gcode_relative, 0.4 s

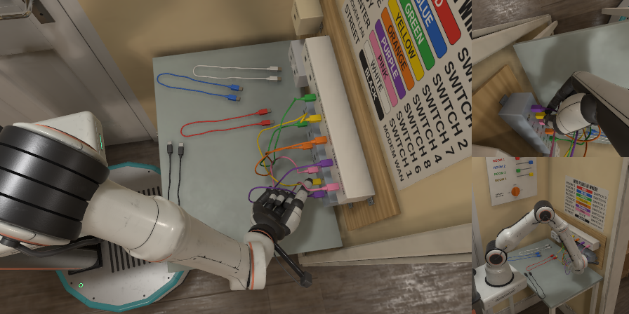R 662 -122 112, 79 61 -7, -12 4 -99, 0, tips 18 57 176, 23 78 178, 9 62 98, -14 58 87, -31 56 79. Camera 451 -270 920, 7 32 -95, 97 -24 -1

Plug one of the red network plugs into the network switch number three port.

G91 G1 X-7.7 Y0.7 Z-1.4
M100 (thumb) -0.7 -6.9 1.0
M100 (index) -1.5 6.6 1.6
M100 (middle) 0.0 0.0 2.7
M100 (ring) 0.1 -0.1 2.4
M100 (little) 0.5 0.0 1.5
